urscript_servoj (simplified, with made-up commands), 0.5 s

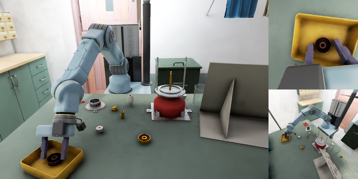R joints 2 51 -8 73 19 26 -33, 796 -71 29, 58 1 -81, 0 -100 -1, 50. Torso joints 391. Base. Camera 1184 180 405, -92 -7 -39, -6 100 -3
servoj([0.0424, 0.8828, -0.1372, 1.2769, 0.3304, 0.4620, -0.5763])
rq_move(77)
set_torso([0.391])
set_base([0.000, 0.000, 0.0000])

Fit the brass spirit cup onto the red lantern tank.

servoj([0.0555, 0.7840, -0.0846, 1.2900, 0.2718, 0.5707, -0.6772])
